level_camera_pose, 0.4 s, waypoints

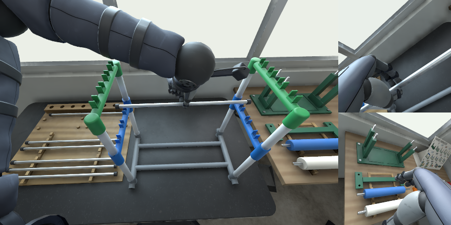R 470 267 208, 0 100 0, 56 0 83, 96, tips 15 -12 123, 21 106 124, 4 106 125, -13 107 122, -28 104 102. L 50 325 326, -1 100 0, 4 0 -100, 7, tips 16 -37 123, 23 -59 125, 6 -59 125, -10 -43 55, -22 -42 51. Base. Head 6 49. Camera 610, 0 75 66, 100 0 0
R617567302500600500556500583096t500500500i500500500m500500500r500500500l500500500 L513581331499600500504500400007t500500500i500500500m500500500r500500500l500500500 B500500500 E500500

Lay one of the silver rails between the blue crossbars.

L512582331499600500503500400000t502485494i499509497m499508497 E501500
